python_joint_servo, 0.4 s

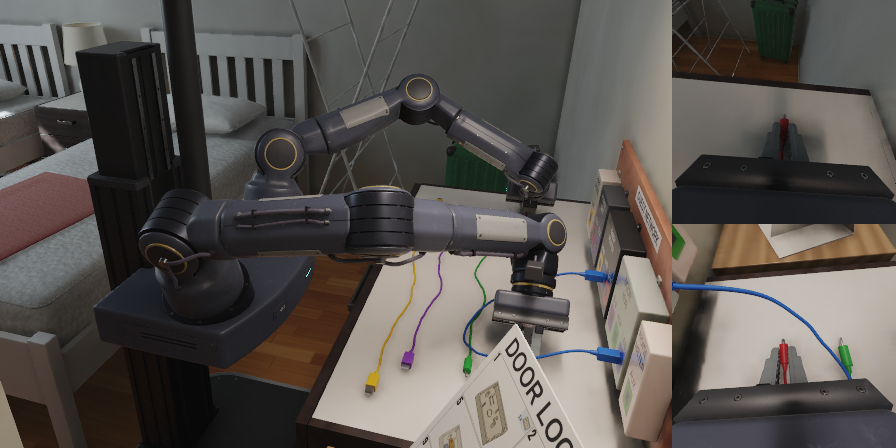R joints -2 77 38 53 89 -103 132, 617 -161 15, 2 -67 -74, -100 -2 0, 11. L joints 26 63 28 58 83 -81 114, 614 495 15, -1 74 -67, 100 1 0, 11. Torso joints 403. Base. Camera 547 -897 610, -27 85 -44, 95 30 0
right.servo_j([-0.035, 1.350, 0.667, 0.923, 1.548, -1.794, 2.308])
right.gripper.move(0.011)
left.servo_j([0.451, 1.099, 0.486, 1.017, 1.450, -1.416, 1.995])
left.gripper.move(0.011)
torso.move(0.403)
base.move(0.000, 0.000, 0.000)

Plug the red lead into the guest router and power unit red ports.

right.servo_j([-0.029, 1.280, 0.679, 1.074, 1.512, -1.731, 2.241])
right.gripper.move(0.000)
left.servo_j([0.501, 0.967, 0.539, 1.216, 1.393, -1.323, 1.929])
left.gripper.move(0.000)
